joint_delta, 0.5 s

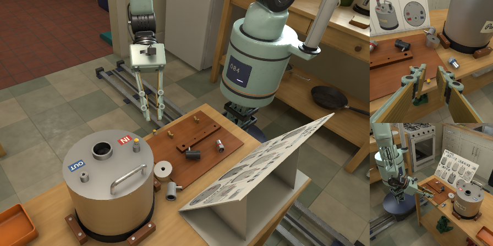R joints 22 51 134 -78 -52 -6, 657 30 85, 38 67 -63, 87 -50 -1, 26. Torso joints 148. Camera 1094 581 720, -54 -49 -69, -73 68 9

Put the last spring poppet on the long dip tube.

R499515497509506486500
